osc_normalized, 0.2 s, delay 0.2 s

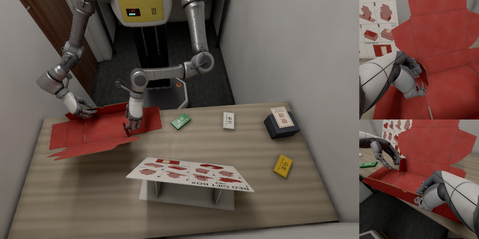R 524 -303 62, -20 53 -82, 97 22 -9, 0, tips 18 46 132, 23 59 134, 7 59 133, -11 59 131. L 618 -116 78, 0 -48 -88, -98 -18 10, 43, tips 14 -21 134, 25 -80 135, 7 -80 135, -12 -81 132. Base. Camera 1085 110 899, -48 4 -88, 9 100 -1

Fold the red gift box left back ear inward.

[0.001, -0.002, -0.001, 0.000, 0.000, 0.000, 1.00, 0.000, 0.000, 0.000, 0.000, 0.000, 0.000, 0.000, 0.000, 0.000, 0.000, 0.000, 0.000, 0.091, -0.062, 0.007, 0.065, 0.022, 0.020, 0.16, 0.000, 0.000, 0.000, 0.000, 0.000, 0.000, 0.000, 0.000, 0.000, 0.000, 0.000, 0.000, 0.000, 0.000, 0.000]
